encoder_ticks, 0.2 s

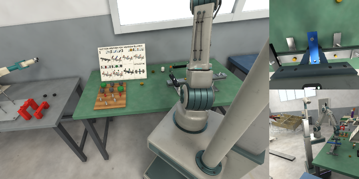R joints 56 26 -19 116 13 39 -40, 200 -422 920, 0 -1 -100, -68 -73 0, 29. Torso joints 514. Base. Camera -33 451 1451, 56 -54 -63, -74 -66 -9
2680,2347,1827,3370,2199,2495,1590,29,514,0,0,2048

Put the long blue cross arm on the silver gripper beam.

2682,2354,1829,3371,2201,2489,1588,0,514,0,0,2048
